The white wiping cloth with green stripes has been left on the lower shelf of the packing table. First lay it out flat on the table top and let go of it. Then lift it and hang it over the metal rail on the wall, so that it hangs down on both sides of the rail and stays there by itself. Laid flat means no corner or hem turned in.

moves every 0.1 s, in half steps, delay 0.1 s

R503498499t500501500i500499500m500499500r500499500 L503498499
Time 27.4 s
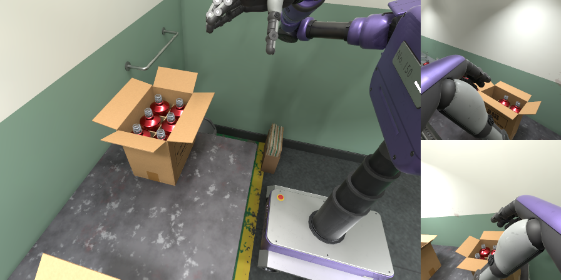C548 R523573434461558428408471527168t526482716i537682718m507683719r478684713l451681680e609617567 L514595237431556547569532565168t526519716i537318718m507317719r478316713l451319680e629681227

R503500495499498502500t500509501i500491501m500491500r500491500l500494504 L503498499
R505504487495494504500t500513501i500485501m500488500r500488500l500491505
R509514475489486507500t500515501i500487500m500488500r500488500l500494503
R511522465480478514500t500513500i500489500m500488500r500488500l501496502
R518528460476476518500t500512500i500488500m500488500r500488500l501494503e563606504
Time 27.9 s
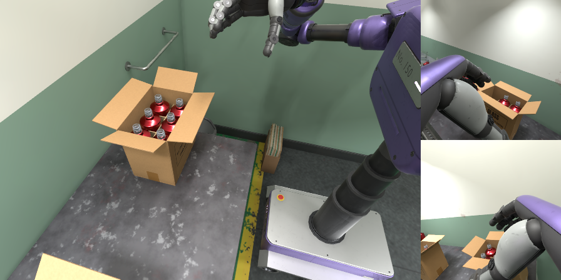C548 R524574430465553423407469521142t526498718i537665719m507669719r478669713l451672685e611623567 L514595237431556547569531565168t526519716i537318718m507317719r478316713l451319680e629681227

R528534459473476519500t500512500i500488500m500488500r500488500e572608502
R537536459468476519500t500513500i500489500m500488500r500488500l500492504e577614491
R541542461468478516500t500511500i500488500m500488500r500488500l500489504e576618479
R544548463466480511500t500510500i500488500m500488500r500488500e576612472
R550550462466480508500t500509500i500488500m500488500r500488500l500489502e574600471
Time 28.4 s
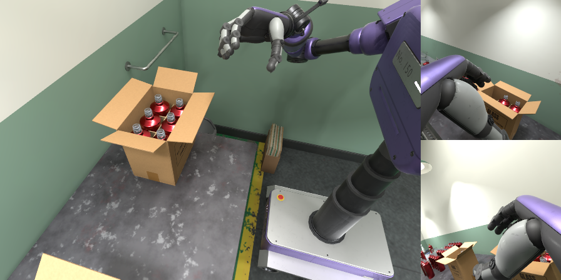C548 R532583418479527406410457508103t526518718i537645719m507648719r478649713l452658690e629648566 L514595237431556547570531565168t526519716i537318718m507317719r478316713l451319680e629681227

R557558457461478503500t500509500i500488500m500488500r500488500l500487500e571584476
R565578447455476495500t500509500i500488500m500488500r500488500l500489500e573578473
R567598435450472483500t500509500i500495500m500489500r500495500l500490500
R565610427447470467500t500508500i500497500m500495500r500495500l500488500
R557616420450470455500t500502500i500496500r500496500
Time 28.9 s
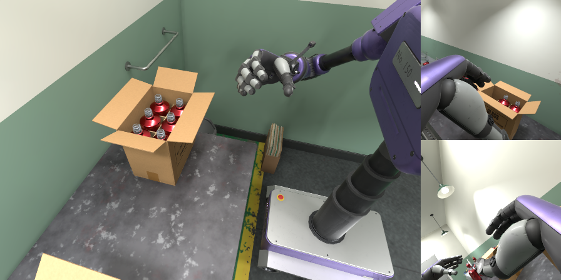C548 R550600403501488401408462503070t527532718i537629719m507629719r478632713l452639691e649672559 L514595237431556547570531565168t526519716i537318718m507317719r478316713l451319680e629681227

R548620419455468446500t500498500i500499500m500499500r500499500l500501500
R543618421459466442500t500503500i500498500m500498500r500499500l500499500
R537620427463464440500t501516498i500493499m500495499r500499500
R539618432466462439500t500501500i500501500m500499500e454488488
R539616444467460437500t499497500m500501500e451488488
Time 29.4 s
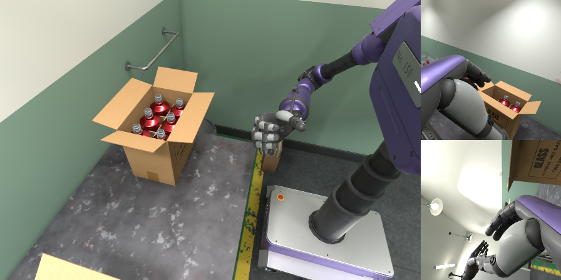C548 R562630384510440421402509481054t527543717i537622719m507625719r478629713l452632691e652683547 L514595237431556546569532565168t526519716i537318718m507317719r478316713l451319680e629681227

R538612453467460437500e450486487
R537612464468458440500e447482488
R538606473467458442500m500501500e447480488
R538604482467456442500
R535600488467454442500
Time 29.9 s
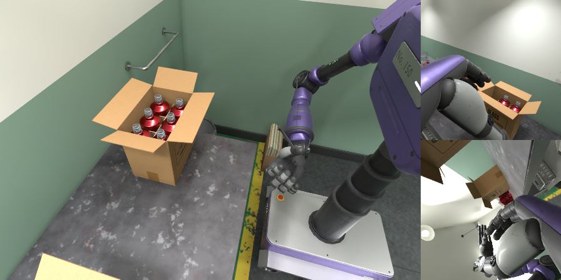C548 R571659376490413453435542437065t526537717i537628719m507628719r478629713l452632691e643684539 L514595237431556546569532565168t526519716i537318718m507317719r478316713l451319680e629681227

R529598494468454443500
R524598498469456441500
R521596500469456441500
R513594501468458440500
R502596504470462436500
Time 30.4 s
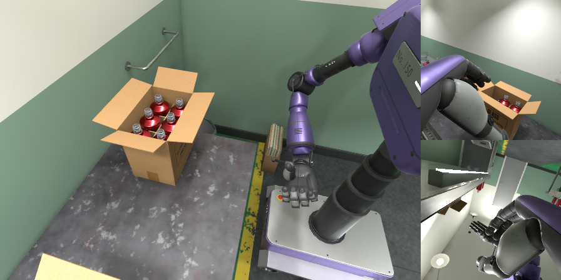C548 R576687377453417472494534406065t526537717i537628719m507628719r478628713l452632691e634682534 L514595237431556546569532565168t526519716i537318718m507317719r478316713l451319680e629681227

R495596504472468436500
R484596504473474434500
R475598504473480431500
R466598503473488431500
R461598503474496430500e505514480
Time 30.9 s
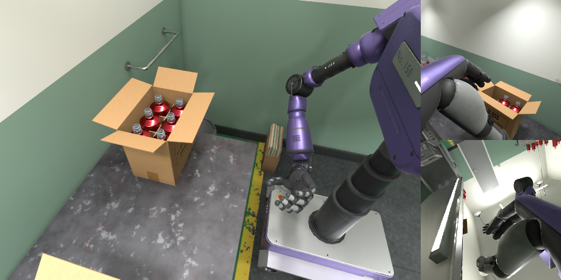C548 R570717379416453474531495405065t526537717i537628719m507628719r478628713l452632691e630682530 L514595237431556546569532565168t526519716i537318718m507317719r478316713l451319680e629681227

R454596504472504429500
R448596502470510428500
R444594500466516430500
R438590499462522430500
R435584497455530433500e529538445
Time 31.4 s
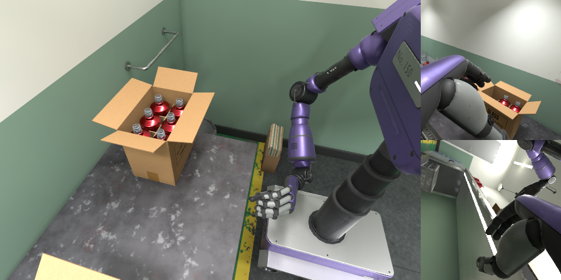C548 R554749380401510487506450413065t526537717i537628719m507628719r478628713l452632691e636689523 L514595237431556547569531565168t526519716i537318718m507317719r478316713l451319680e629681227

R433576496451538437500e531540430
R434570499449546441500e539542416
R436566500446552446500e541540404
R447562504448556454500e540538394
R461558508454556460500e538530393
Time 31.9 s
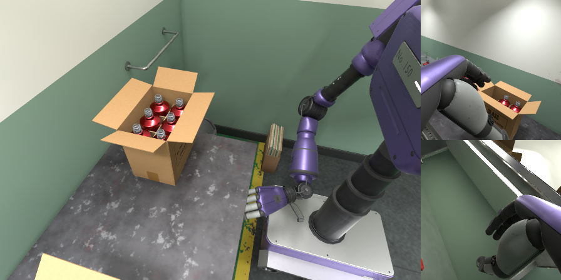C548 R537774382421562505442430458065t526537717i537628719m507628719r478628713l452632691e646700502 L514595237431556546569532565168t526519716i537318718m507317719r478316713l451319680e629681227

R478552510461552468500e533522399
R491544511470546476500
R501538510480538482500
R503526506486530488500e496498442
R504516505491520492500
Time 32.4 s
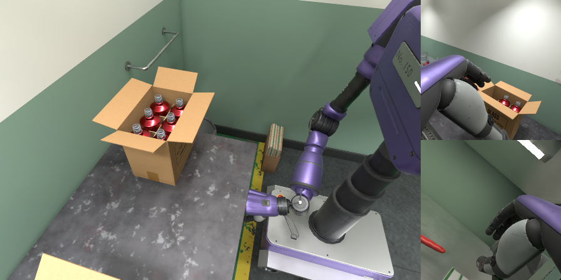C548 R535789385445583511418444510065t526537717i537628719m507628719r478628713l452632691e655706478 L514595237431556546569531565168t526519716i537318718m507317719r478316713l451319680e629681227

R502508504498510496500
hold
hold
R498496499500500500500
hold
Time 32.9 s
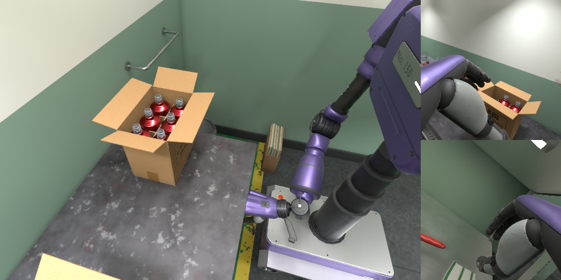C548 R535791386448585512417447518065t526537717i537628719m507628719r478628713l452632691e655706473 L514595237431556547569532565168t526519716i537318718m507317719r478316713l451319680e629681227

R500498500
R502502501e510506490 L503496499
R502510501e526518483 Le487496486
R504518500500500500500e532526481 Le486498480
R503522499e530530480 Le483500477
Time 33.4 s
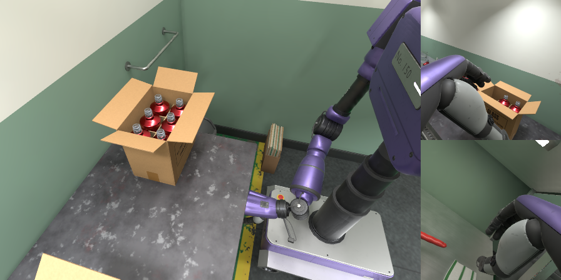C548 R535793386449585512417448518065t526537717i537628719m507628719r478628713l452632691e659708472 L514595237431556547569531565168t526519716i537318718m507317719r478316713l451319680e629681226

R503524499e527534481 Le479500472
R502530501e524538482 Le478500469
R504534500e523542481 L504496498e478500466
R502536501e520542481 Le476500466
R503538499e518542480 Le476500466
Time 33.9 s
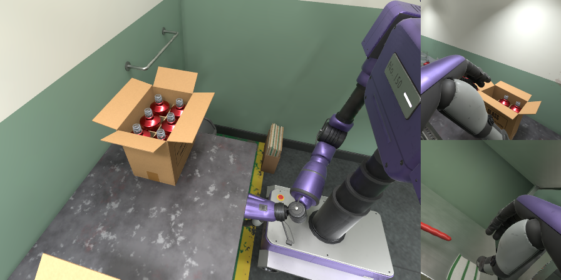C548 R536802386450586512416448518065t526537717i537628719m507628719r478628713l452632691e667718467 L514595237431556547569531565168t526519716i537318718m507317719r478316713l451319680e624682219

R501538498e515542481 Le478498466
R503538499e514542480 Le479498467
R502538501e513542482 Le480500470
R500536500e511542485 Le482500471
R502534501e509538484 L503498499e484498475
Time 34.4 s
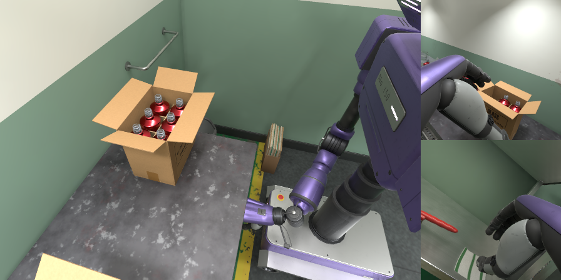C548 R536813386449585512417448518065t526537717i537628719m507628719r478628713l452632691e674730463 L514595237431556547569531565168t526519716i537318718m507317719r478316713l451319680e619683211

R502528501e509532484 Le487498479
R501522498e506526485 Le489498482
R500518500e504520484 Le492498486
R500512500e504514484 Le494500490
R501506498e503508486 L503500499
